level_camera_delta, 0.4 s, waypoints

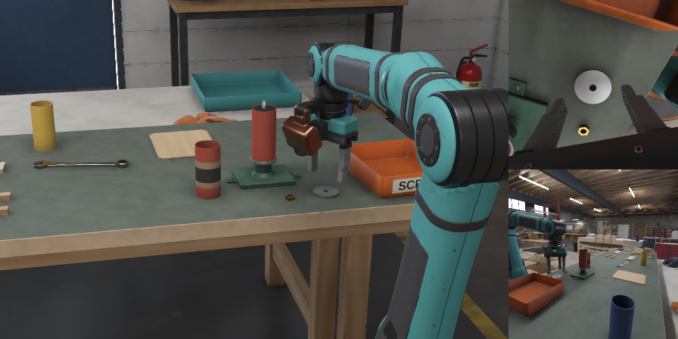R 154 584 1471, 0 100 0, 72 0 -70, 68. Camera 1537, 0 37 93, 100 -1 0

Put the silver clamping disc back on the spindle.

R500539500500500500500
